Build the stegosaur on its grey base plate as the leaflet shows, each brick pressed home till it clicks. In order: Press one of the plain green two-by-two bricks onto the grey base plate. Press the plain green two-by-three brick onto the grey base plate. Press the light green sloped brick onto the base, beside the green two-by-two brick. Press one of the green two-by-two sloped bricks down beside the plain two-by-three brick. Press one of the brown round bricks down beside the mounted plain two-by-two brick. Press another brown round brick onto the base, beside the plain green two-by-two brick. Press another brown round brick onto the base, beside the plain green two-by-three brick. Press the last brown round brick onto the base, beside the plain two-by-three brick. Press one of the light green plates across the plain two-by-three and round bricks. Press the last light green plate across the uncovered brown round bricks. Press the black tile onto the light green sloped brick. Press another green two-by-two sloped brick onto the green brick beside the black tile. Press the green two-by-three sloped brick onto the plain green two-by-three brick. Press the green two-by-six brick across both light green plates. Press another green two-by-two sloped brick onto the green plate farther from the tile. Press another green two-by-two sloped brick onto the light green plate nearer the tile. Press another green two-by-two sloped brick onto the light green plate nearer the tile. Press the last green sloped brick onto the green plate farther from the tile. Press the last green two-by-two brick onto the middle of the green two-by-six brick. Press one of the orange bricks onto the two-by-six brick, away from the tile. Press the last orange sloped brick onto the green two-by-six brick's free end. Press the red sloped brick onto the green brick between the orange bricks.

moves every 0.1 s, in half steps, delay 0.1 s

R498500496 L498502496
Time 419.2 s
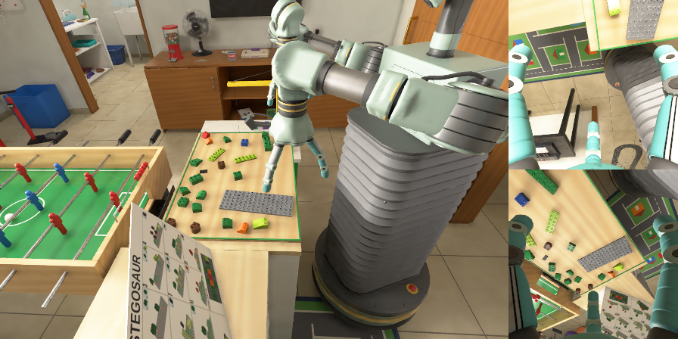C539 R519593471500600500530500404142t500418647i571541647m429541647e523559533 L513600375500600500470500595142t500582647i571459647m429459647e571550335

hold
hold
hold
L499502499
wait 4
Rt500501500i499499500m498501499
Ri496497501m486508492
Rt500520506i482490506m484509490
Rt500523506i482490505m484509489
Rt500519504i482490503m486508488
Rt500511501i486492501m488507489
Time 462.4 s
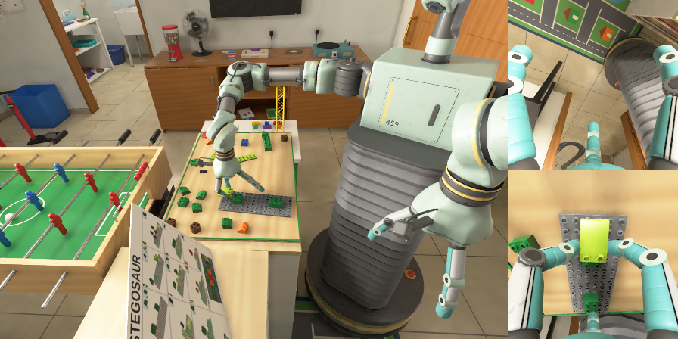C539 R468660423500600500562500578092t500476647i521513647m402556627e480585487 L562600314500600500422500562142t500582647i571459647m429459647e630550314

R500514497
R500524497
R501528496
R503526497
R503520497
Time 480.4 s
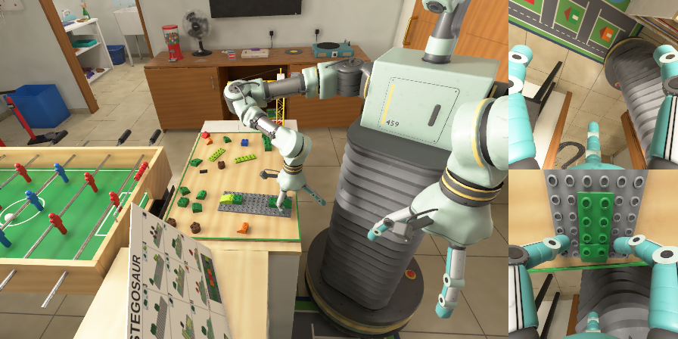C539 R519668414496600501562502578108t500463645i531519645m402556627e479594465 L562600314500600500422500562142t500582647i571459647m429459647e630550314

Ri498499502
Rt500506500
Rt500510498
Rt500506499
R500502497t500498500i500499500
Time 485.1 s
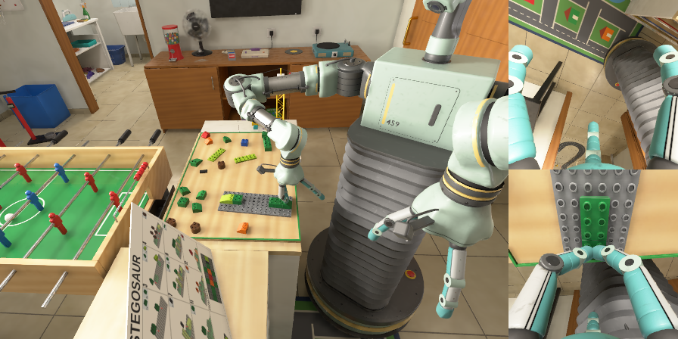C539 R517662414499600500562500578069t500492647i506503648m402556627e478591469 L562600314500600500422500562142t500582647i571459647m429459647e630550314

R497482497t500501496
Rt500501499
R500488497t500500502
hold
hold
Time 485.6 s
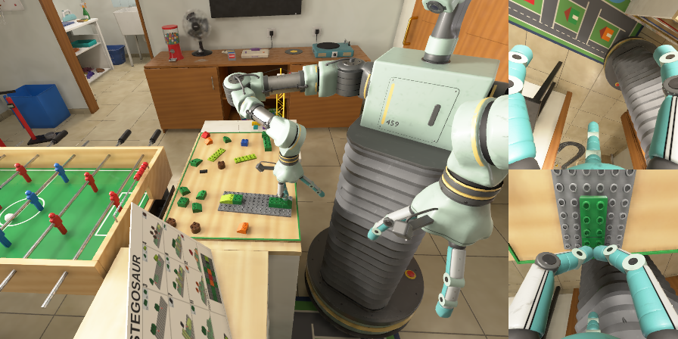C539 R517660415500600500562500578070t500491647i507504647m402556627e478589470 L562600314500600500422500562142t500582647i571459647m429459647e630550314

hold
hold
Rt500491499i508504500
hold
Rt500490499i507504500
Rt500486500i507504499
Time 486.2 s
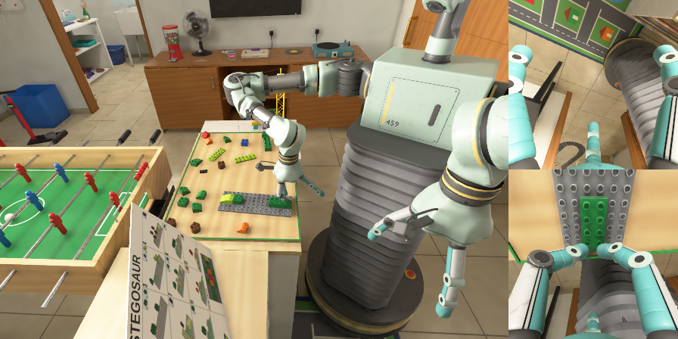C539 R517659415500600500562499578081t500483646i514508647m402556627e478589470 L562600314500600500422500562142t500582647i571459647m429459647e630550314

Rt500484501i507504499
Rt500488501i508505500
Ri510506501
Ri509505501
Rt500499500
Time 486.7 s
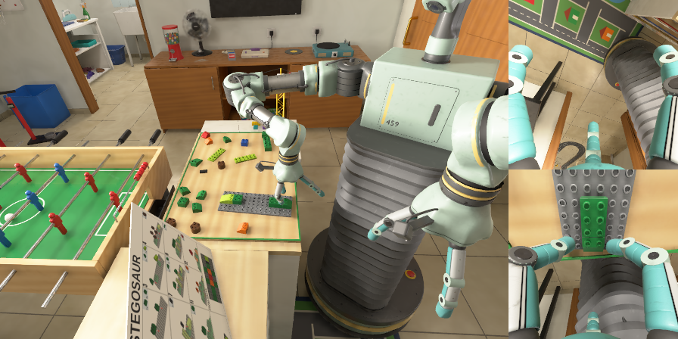C539 R517659415500600500562500578100t500467647i524514647m402556627e478589470 L562600314500600500422500562142t500582647i571459647m429459647e630550314

hold
hold
R485504516500504500500
R470504538500506500500
R454504564500510500500
R446502581500512500500
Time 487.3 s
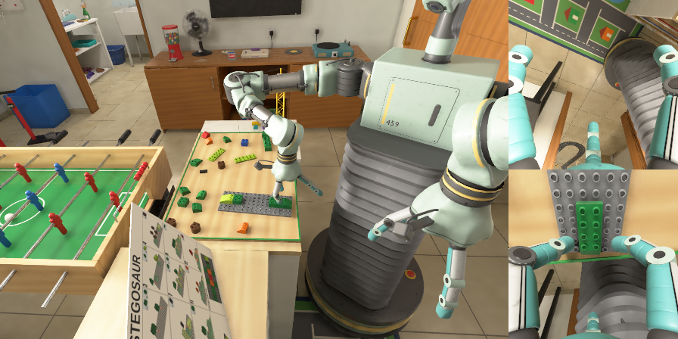C539 R514660418500600500564500577104t500466647i529517647m402556627e479588478 L562600313500600500422500562142t500582647i571459647m429459647e630550314

R442504599500516500500
R440504611500518500500
R444504620500518500500
R451502624501518501500
R461502628501518501500
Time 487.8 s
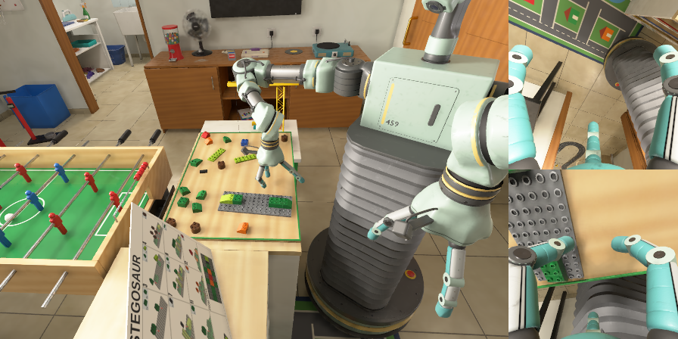C539 R503660439501600500572500570104t500466647i529517647m402556627e486586502 L562600314500600500422500562142t500582647i571459647m429459647e630550314

R473502631501518501500
R485504632500518500500e616474640
R498504633500518500500e630474631
R512504633500518500500e641474622
R525502631501518501500e647468609
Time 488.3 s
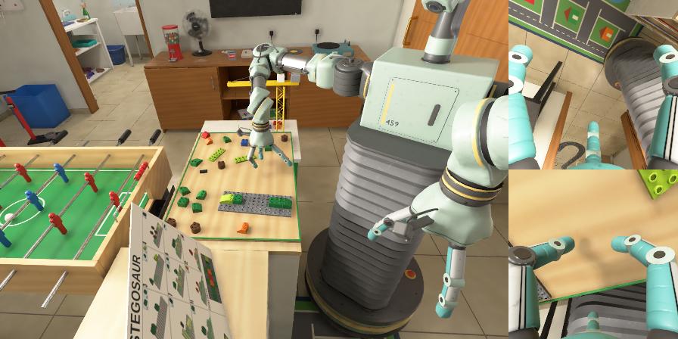C539 R498660470500600499581500558104t500466647i529517647m402556627e511579535 L562600314500600500422500562142t500582647i571459647m429459647e630551314

R539502628503518500500e653468595
R549502623503518500500
R560504620501518499500
R568502614500518500500
R577502608500518500500e675462544
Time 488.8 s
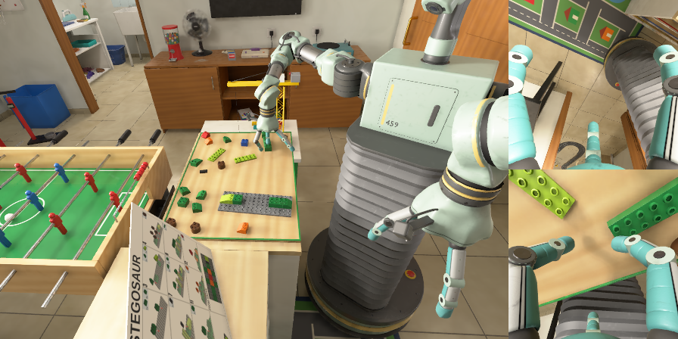C539 R507661498500600500588500547104t500466647i529517647m402556627e541572551 L562600314500600500422500562142t500582647i571459647m429459647e630551314

R581502598500516500500e664454528
R574502581500514500500e630438510
R563502565501512501500e600436499
R550502550503510500500e576440495
R541502538501508499500e549440489
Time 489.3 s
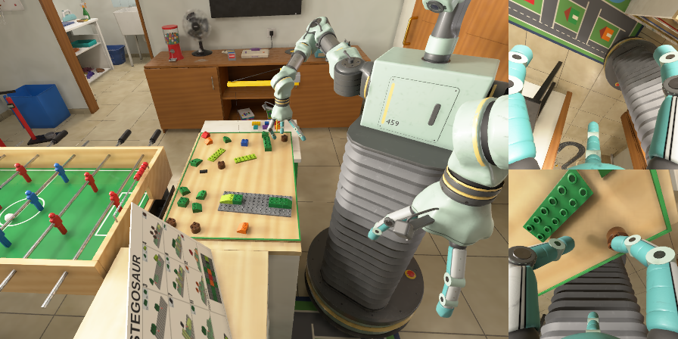C539 R523661517500600500593500537104t500466647i529517647m402556627e564561554 L562600314500600500422500562142t500582647i571459647m429459647e630551314

R529502525e528448488
Re517464491
hold
R500502497
hold
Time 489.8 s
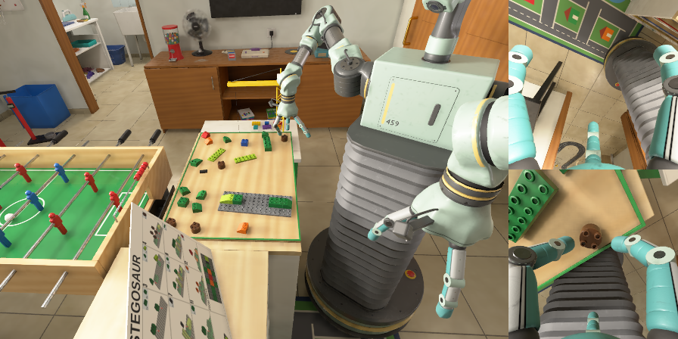C539 R527661521500600500594500534104t500466647i529517647m402556627e566555552 L562600314500600500422500562142t500582647i571459647m429459647e630551314

hold
R498510490501502501500e507504501
R498522487e497508503
R498532487e484510502
R498538493e480510501
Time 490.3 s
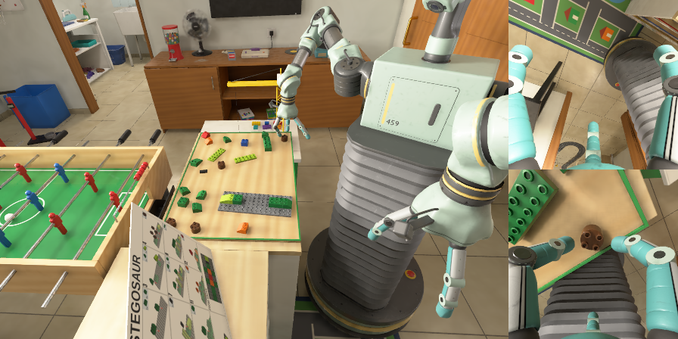C539 R527664520500600500594500533104t500466647i529517647m402556627e563556553 L562600314500600500422500562142t500582647i571459647m429459647e630551314

R498534496e482504499
R501528496e487502499
R501516496e500498500
Re506494500
hold
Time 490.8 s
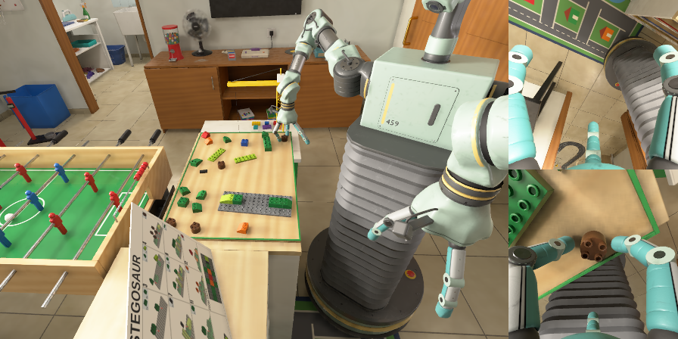C539 R527669520500600500594500533104t500466647i529517647m402556627e557558552 L562600314500600500422500562142t500582647i571459647m429459647e630551314

hold
hold
Rt500509500i493496500
hold
hold
hold
